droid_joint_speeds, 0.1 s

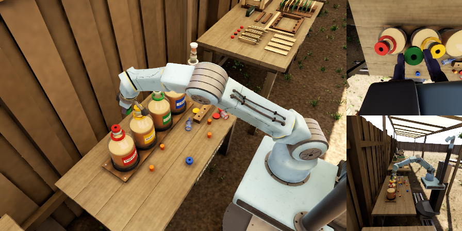R joints -32 52 -34 75 25 50 -36, 726 171 322, 34 7 -94, 22 -97 0, 36. Torso joints 592. Base. Camera 147 626 1050, 39 -55 -74, -83 -56 -3

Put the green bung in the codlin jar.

[0.02, -0.03, 0.02, 0.03, 0.02, -0.02, -0.03, 0.69, 0.000, -0.003, -0.290, -0.01]
